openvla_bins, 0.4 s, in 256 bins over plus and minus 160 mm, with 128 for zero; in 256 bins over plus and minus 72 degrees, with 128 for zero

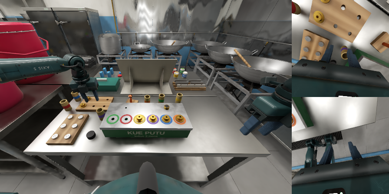R 344 106 307, 0 79 61, 100 1 -1, 50. L -303 12 546, 0 76 65, 98 -14 17, 44. Base. Head 1 38. Camera 468, 0 -79 -62

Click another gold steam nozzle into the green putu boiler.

128 128 128 128 128 128 116 62 124 161 126 123 123 103 128 128 128 128 128
